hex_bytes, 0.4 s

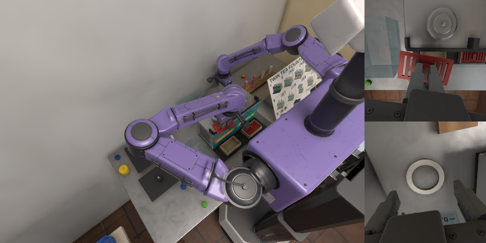R 128 929 815, 0 100 1, 59 0 -81, 94. L 90 751 466, -8 99 14, 90 1 44, 11. Base. Camera 1004, -11 83 54, 99 13 0

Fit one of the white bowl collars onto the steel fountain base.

8008008008008008000006B090CC1E8407F16BFE9F800800800
